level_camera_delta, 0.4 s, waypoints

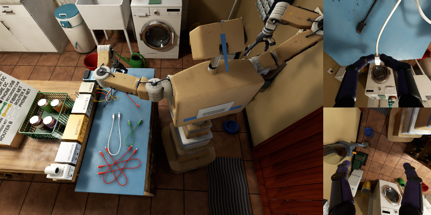R 594 812 851, 0 100 0, -97 0 -24, 126, tips 0 -74 146, 0 74 147. L -330 999 860, 11 95 28, -98 5 21, 9, tips 0 13 146, 0 -13 146. Base. Camera 1077, -3 88 48, 100 3 0

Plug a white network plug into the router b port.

R499500500500500500500 L498474460500444486491t500477488i500533480 B500500500
